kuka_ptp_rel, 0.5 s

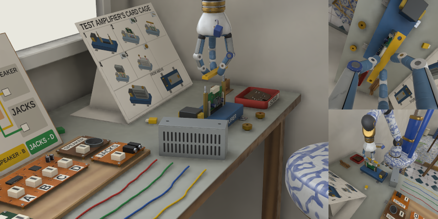R joints 44 28 73 99 -28 75 17, 471 73 147, -2 -2 -100, 95 32 -3, 27, tips 0 -15 149, 22 12 147, -21 12 147. Torso joints 407. Camera -461 1105 503, 70 -64 -32, -68 -73 -2

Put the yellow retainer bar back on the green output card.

PTP_REL {A1 -2.29, A2 1.47, A3 -2.00, A4 -0.12, A5 -0.92, A6 0.42, A7 1.08}
GRIP(12.6)
